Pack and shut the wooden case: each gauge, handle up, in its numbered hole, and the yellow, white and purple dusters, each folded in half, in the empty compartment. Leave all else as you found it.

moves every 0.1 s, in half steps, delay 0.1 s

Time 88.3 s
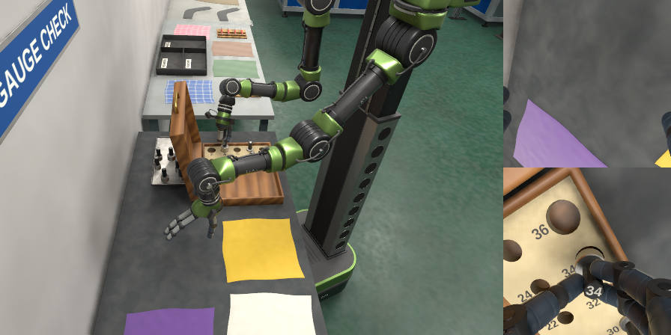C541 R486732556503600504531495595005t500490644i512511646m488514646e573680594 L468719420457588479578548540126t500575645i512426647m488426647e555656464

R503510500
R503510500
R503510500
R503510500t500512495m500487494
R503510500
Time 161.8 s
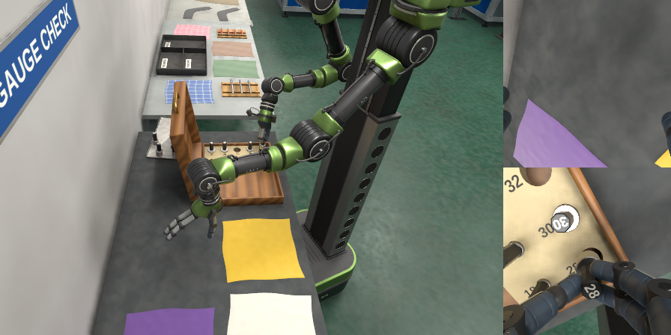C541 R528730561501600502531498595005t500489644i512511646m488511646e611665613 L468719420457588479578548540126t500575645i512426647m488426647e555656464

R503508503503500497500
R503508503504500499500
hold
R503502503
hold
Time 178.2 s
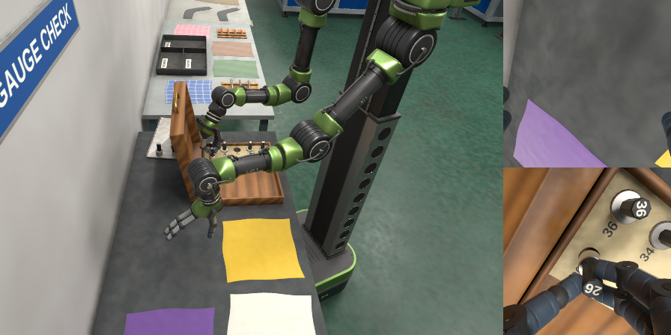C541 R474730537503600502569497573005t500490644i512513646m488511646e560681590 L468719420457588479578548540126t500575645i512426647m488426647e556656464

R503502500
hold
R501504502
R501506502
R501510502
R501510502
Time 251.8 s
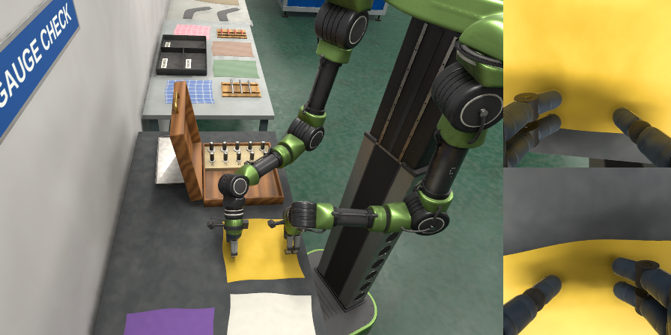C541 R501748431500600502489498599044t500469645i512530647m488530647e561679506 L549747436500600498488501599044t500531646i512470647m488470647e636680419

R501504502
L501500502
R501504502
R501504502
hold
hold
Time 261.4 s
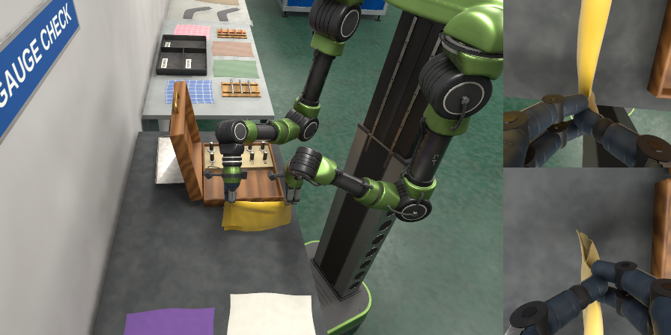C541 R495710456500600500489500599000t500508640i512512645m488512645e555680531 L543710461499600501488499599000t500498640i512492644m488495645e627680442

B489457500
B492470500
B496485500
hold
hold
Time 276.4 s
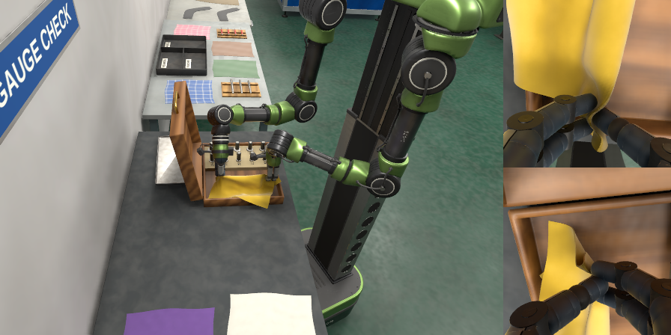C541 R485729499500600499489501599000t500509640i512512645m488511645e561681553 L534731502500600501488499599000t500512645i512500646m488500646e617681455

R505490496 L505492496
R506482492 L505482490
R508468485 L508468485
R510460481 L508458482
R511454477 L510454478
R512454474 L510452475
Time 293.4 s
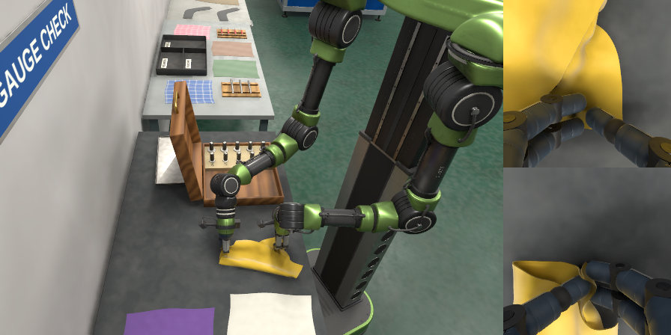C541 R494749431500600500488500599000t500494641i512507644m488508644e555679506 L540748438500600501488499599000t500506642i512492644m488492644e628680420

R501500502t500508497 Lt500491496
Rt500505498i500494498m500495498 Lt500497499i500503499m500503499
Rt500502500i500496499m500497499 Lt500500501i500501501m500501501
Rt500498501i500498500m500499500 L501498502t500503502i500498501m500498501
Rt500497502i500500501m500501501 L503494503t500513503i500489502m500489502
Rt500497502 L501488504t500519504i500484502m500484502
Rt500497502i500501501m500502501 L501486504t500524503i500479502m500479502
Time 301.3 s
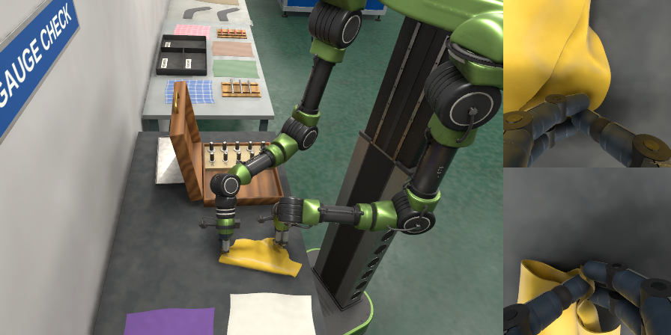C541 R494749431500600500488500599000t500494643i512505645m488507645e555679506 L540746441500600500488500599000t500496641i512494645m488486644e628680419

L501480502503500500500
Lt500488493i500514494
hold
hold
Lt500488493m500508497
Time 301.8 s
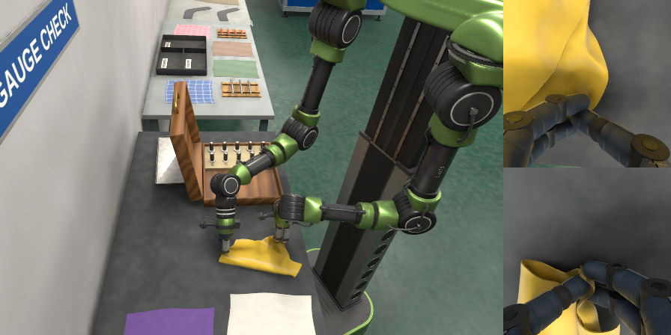C541 R494749431500600500488500599000t500494643i512505645m488507645e555679506 L540743441500600501488499599000t500495641i512494645m488486644e628680419

hold
R501496502 L503498500
R501490502 L506492498t500487492
R501480502 L508486493
R503466500 L510476494
R503454500 L510468494
R503448500 L509462495
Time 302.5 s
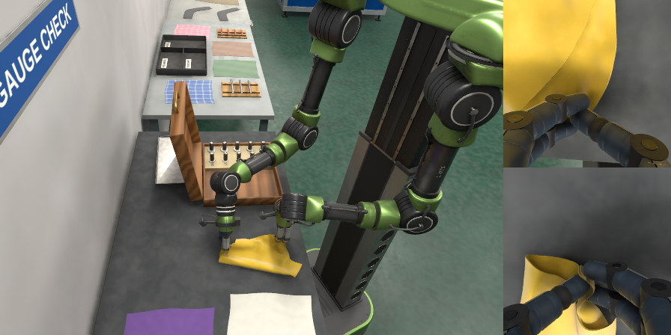C541 R494744431500600500488500599000t500494643i512505645m488507645e556679507 L541739440500600501488499599000t500495641i512494645m488486644e630680419

R501448502 L509458495
R501448502 L507458496
R500448503 L509458498i500515493
R501446502 L509458498
R501448502 L509458498
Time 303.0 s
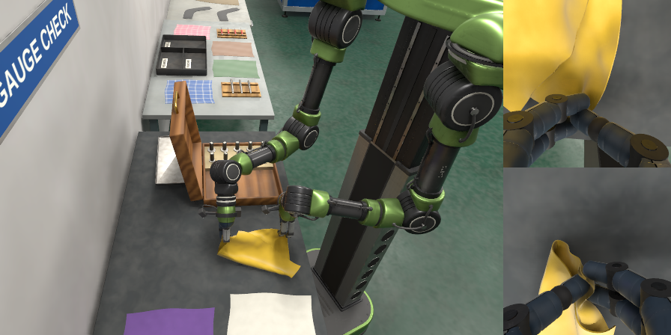C541 R494733431500600500488500599000t500494643i512505645m488507645e556680507 L543731439500600501488499599000t500495641i512494645m488486644e631680419

R501452502 L507462496
R501458502 L506466498
R501466502 L504474499
R501474502 L504482499
L503488500
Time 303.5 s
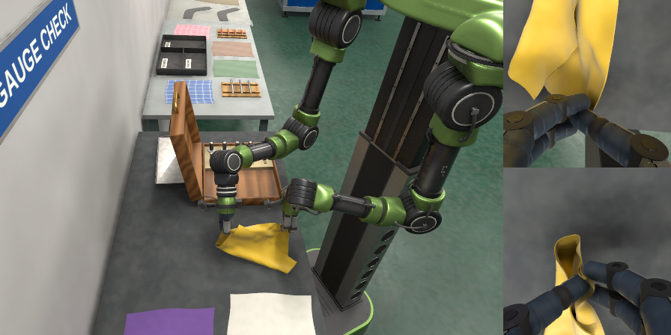C541 R494724432500600500488500599000t500494643i512505645m488507645e555679507 L544724438500600501488499599000t500495641i512494645m488486644e631680420

hold
hold
hold
hold
hold
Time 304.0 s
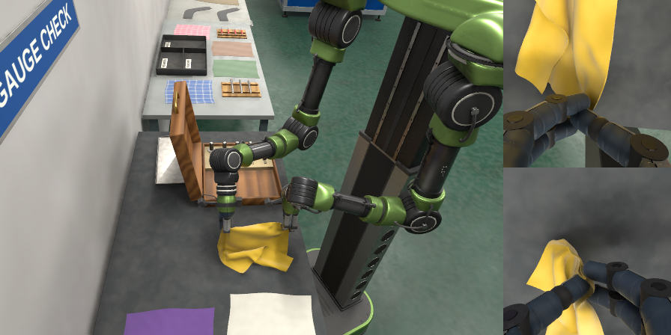C541 R494723432500600500488500599000t500494643i512505645m488507645e555679507 L544723438500600501488499599000t500495641i512494645m488486644e631680420

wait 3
R501496502
R501488502e499490498 L501490502e500490500
R501472502e499474498 L501474502e500474500
R503454500e499458498 L501454502e500458500
R503440500e499450498 L503440500e497450500
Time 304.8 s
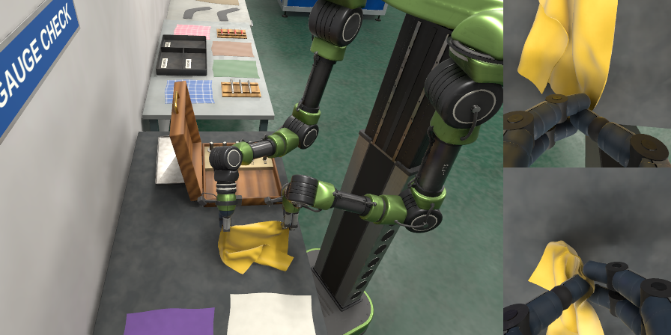C541 R494720432500600500488500599000t500494643i512505645m488507645e555676507 L544720438500600501488499599000t500495641i512494645m488486644e631676420

R503436500e499448498 L503436500e497448500
R501442502e499448498 L501442502e497448500
R501454502e500448500 L501456502e500448500
Re500462500 L501474502e500462500
hold
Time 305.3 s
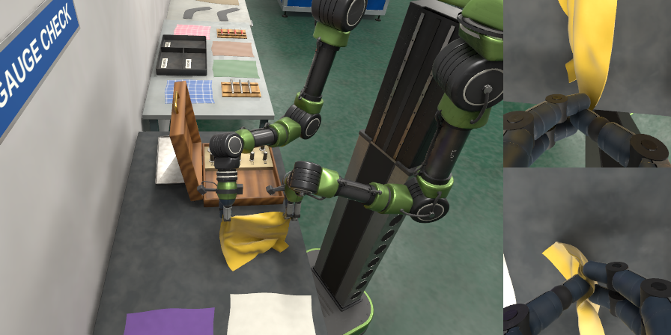C541 R494709432500600500488500599000t500494643i512505645m488507645e555665507 L544709438500600501488499599000t500495641i512494645m488486644e631666420

hold
hold
hold
hold
hold
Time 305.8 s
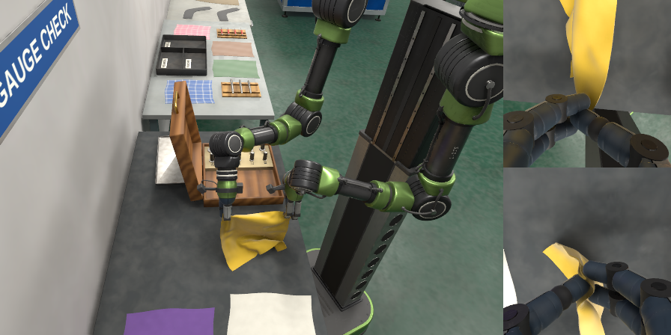C541 R494708432500600500488500599000t500494643i512505645m488507645e555664507 L544708438500600501488499599000t500495641i512494645m488486644e631665420

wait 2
R501490502 L501490502
R501482504 L503478503
R501468504 L502464506
R501460507 L504452507
R501454507 L504446507
R501452510 L504442507
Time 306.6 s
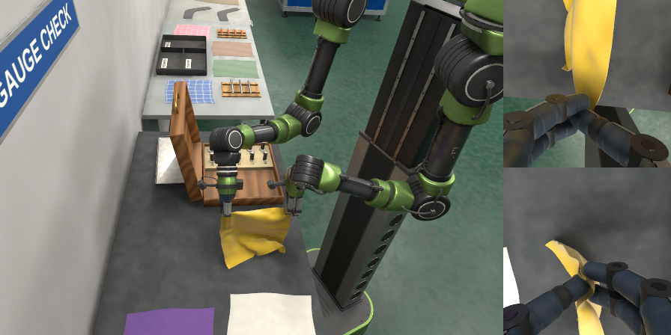C541 R494703432500600500488500599000t500494643i512505645m488507645e555664507 L544702439500600501488499599000t500495641i512494645m488486644e630665419

R501452507 L502442509
R501450507 L502444509
R501452507 L504444507
R502452509 L504444507
R502456509 L504448507
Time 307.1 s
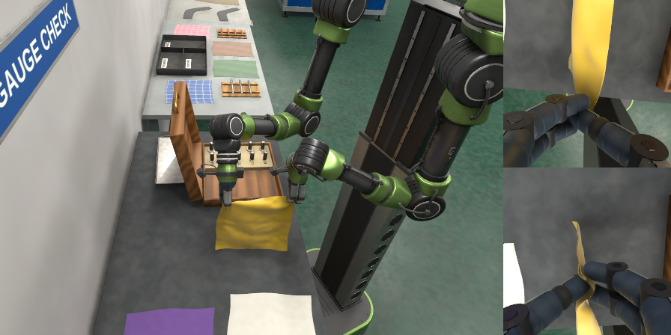C541 R494693434500600500488500599000t500494643i512505645m488507645e553664505 L544690441500600501488499599000t500495641i512494645m488486644e627666419

R501460507 L504454507
R500468506 L502462506
R501476504 L504472505
L503484503
hold
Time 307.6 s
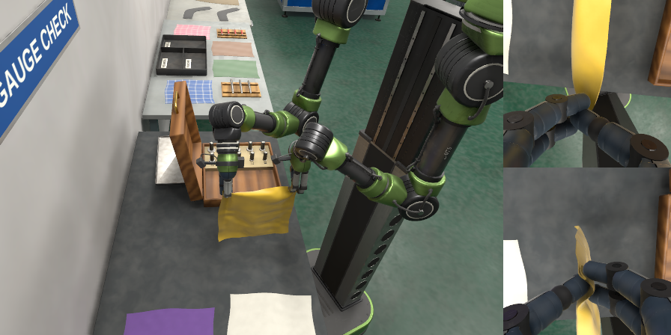C541 R494686435500600500488500599000t500494643i512505645m488507645e552664504 L544682442500600501488499599000t500495641i512494645m488486644e623666419

hold
hold
hold
hold
hold
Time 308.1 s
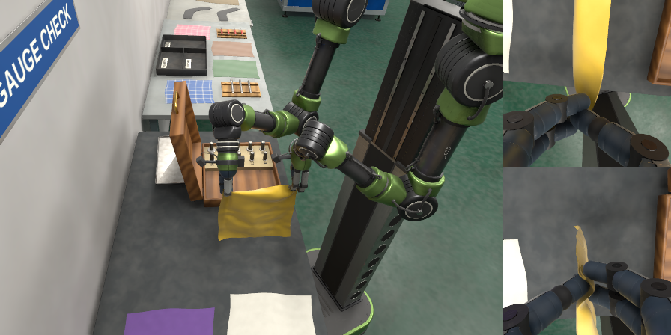C541 R494686435500600500488500599000t500494643i512505645m488507645e552664504 L545681442500600501488499599000t500495641i512494645m488486644e623666419

hold
hold
hold
hold
hold
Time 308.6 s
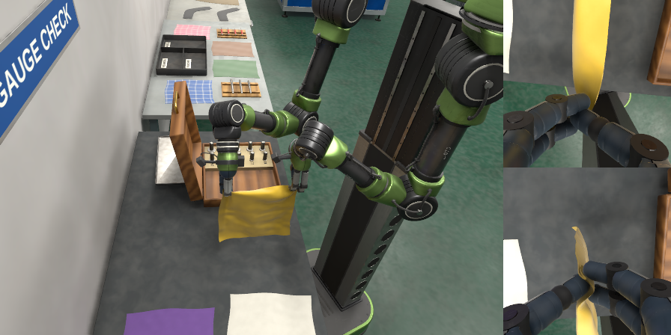C541 R494686435500600500488500599000t500494643i512505645m488507645e552664504 L544681442500600501488499599000t500495641i512494645m488486644e623666419

hold
hold
hold
hold
hold
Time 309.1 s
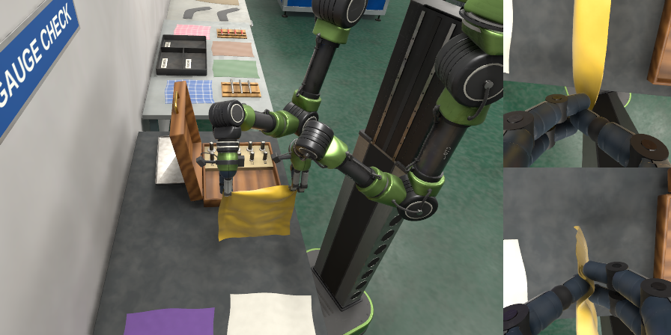C541 R494686435500600500488500599000t500494643i512505645m488507645e552664504 L545681442500600501488499599000t500495641i512494645m488486644e623666419

hold
B499497500
B496489500
B491476500
B486463500
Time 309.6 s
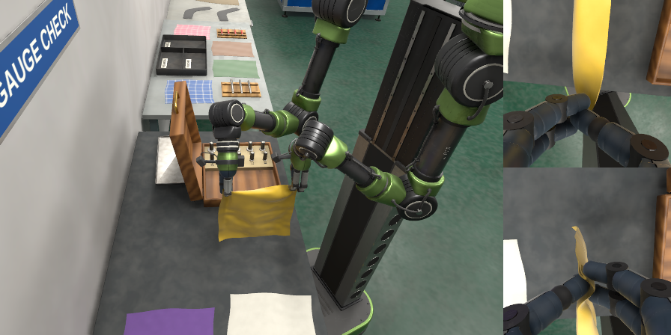C541 R494686437500600501488499599000t500494643i512505645m488507645e551664510 L544681444500600502488498599000t500495641i512494645m488486644e622666425

L499496517497500500500 B482452501
B480445501
B479442500
B479444500
B481449501
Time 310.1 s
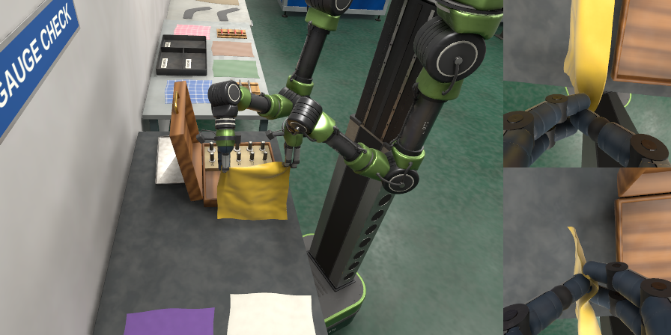C541 R490686468500600500488500599000t500494643i512505645m488507645e548664540 L540681475500600500488500599000t500495641i512494645m488486644e618666455

B484458501
L505500490 B488469500
B493482500
hold
hold
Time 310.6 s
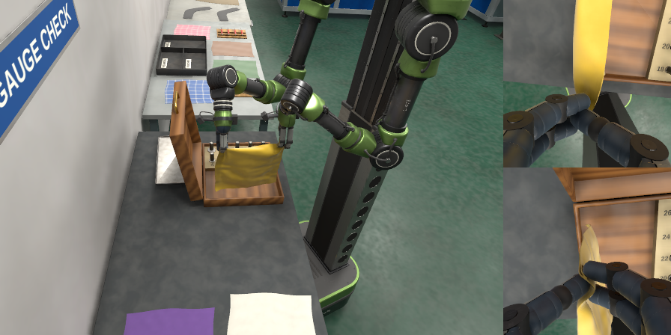C541 R488686487500600500488500599000t500494643i512505645m488507645e546664555 L538681493500600500488500599000t500495641i512494645m488486644e617666470

hold
hold
hold
hold
hold
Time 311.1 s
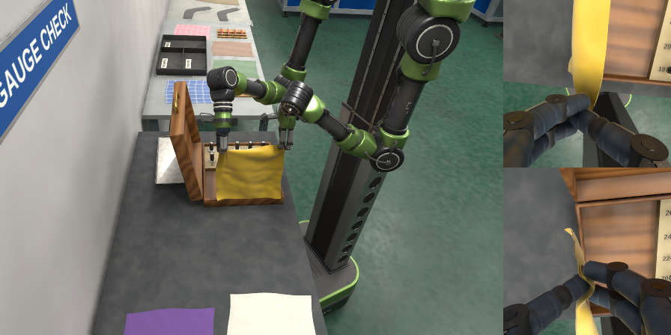C541 R488686485500600500488500599000t500494643i512505645m488507645e546664555 L538681491500600501488499599000t500495641i512494645m488486644e617666470

R501498502
hold
hold
hold
hold
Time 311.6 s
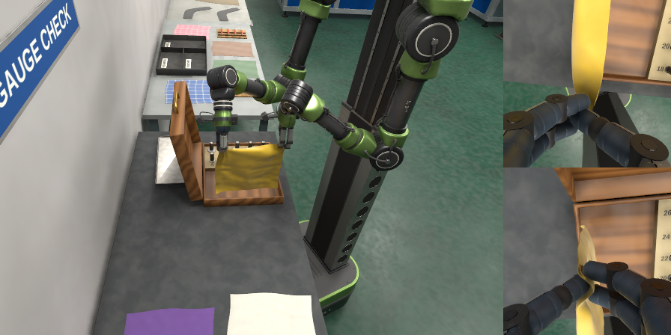C541 R488686485500600500488500599000t500494643i512505645m488507645e546664555 L538681492500600501488499599000t500495641i512494645m488486644e617666470

hold
hold
hold
hold
hold
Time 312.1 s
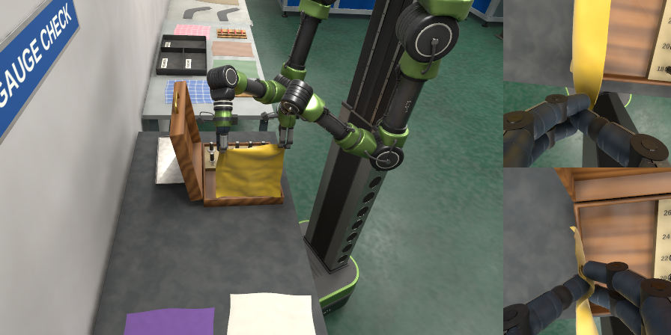C541 R488686485500600500488500599000t500494643i512505645m488507645e546664555 L538681492500600501488499599000t500495641i512494645m488486644e617666470

hold
hold
hold
hold
hold
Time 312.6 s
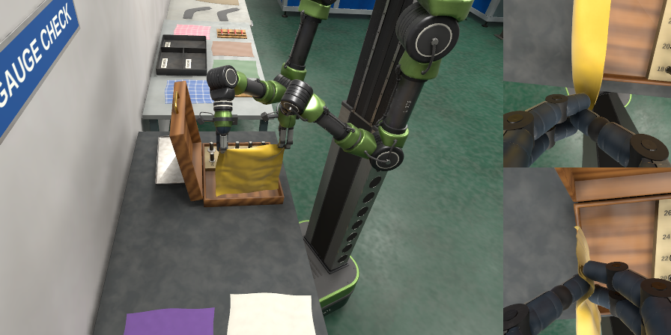C541 R488686485500600500488500599000t500494643i512505645m488507645e546664555 L538681492500600501488499599000t500495641i512494645m488486644e617666470

hold
hold
hold
hold
hold
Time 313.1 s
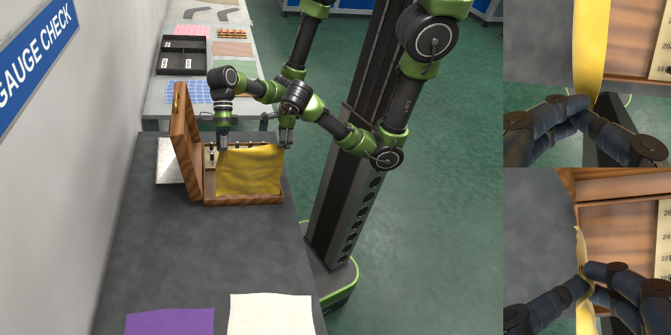C541 R488686485500600500488500599000t500494643i512505645m488507645e546664555 L538681492500600501488499599000t500495641i512494645m488486644e617666470

hold
hold
hold
hold
hold
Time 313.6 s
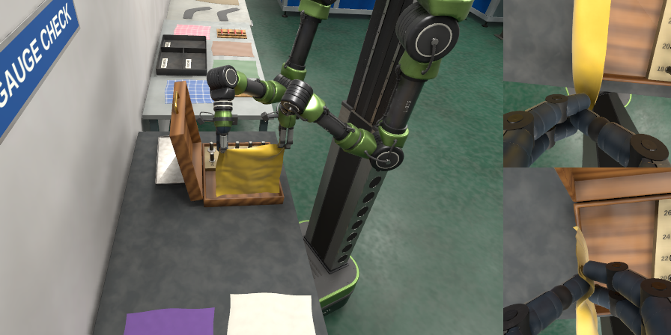C541 R488686485500600500488500599000t500494643i512505645m488507645e546664555 L538681492500600501488499599000t500495641i512494645m488486644e617666470

hold
hold
hold
hold
hold
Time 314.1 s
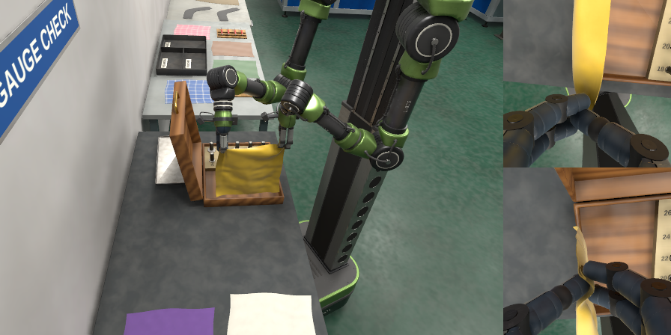C541 R488686485500600500488500599000t500494643i512505645m488507645e546664555 L538681492500600501488499599000t500495641i512494645m488486644e617666470

hold
hold
hold
hold
hold
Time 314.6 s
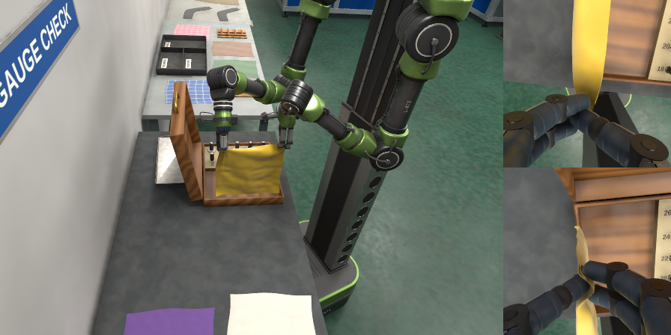C541 R488686485500600500488500599000t500494643i512505645m488507645e546664555 L538681492500600501488499599000t500495641i512494645m488486644e617666470

hold
hold
hold
hold
hold
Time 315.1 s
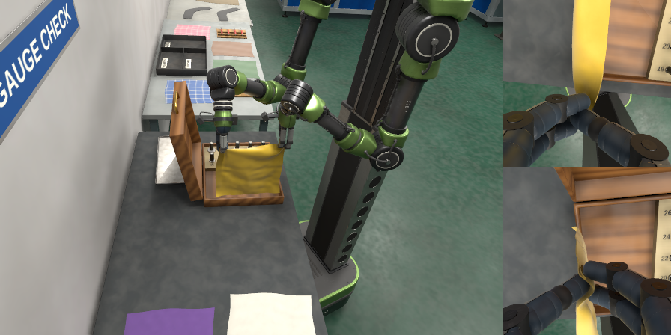C541 R488686485500600500488500599000t500494643i512505645m488507645e546664555 L538681492500600501488499599000t500495641i512494645m488486644e617666470

hold
hold
hold
hold
hold
